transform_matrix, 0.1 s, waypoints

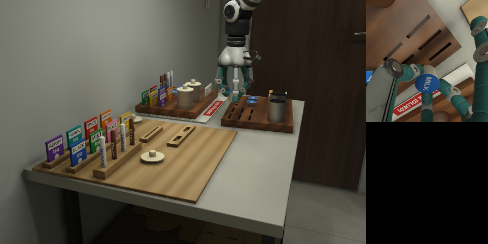R 559 -274 898, 0 1 -100, 100 -2 0, 27, tips 0 -22 147, 92 -30 144, 13 18 147, -12 17 147, -93 -30 143. Base. Camera 329 819 1174, 33 -89 -33, -94 -35 1
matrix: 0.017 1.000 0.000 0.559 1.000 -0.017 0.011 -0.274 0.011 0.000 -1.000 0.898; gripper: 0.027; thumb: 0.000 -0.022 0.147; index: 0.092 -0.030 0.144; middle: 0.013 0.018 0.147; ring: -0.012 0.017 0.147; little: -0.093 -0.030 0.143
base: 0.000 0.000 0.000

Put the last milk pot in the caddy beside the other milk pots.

matrix: 0.128 0.992 -0.002 0.553 0.992 -0.128 0.001 -0.305 0.001 -0.003 -1.000 0.898; gripper: 0.012; thumb: 0.000 -0.017 0.144; index: 0.094 -0.030 0.142; middle: 0.010 0.014 0.145; ring: -0.009 0.013 0.145; little: -0.095 -0.031 0.142
base: 0.000 0.000 0.001
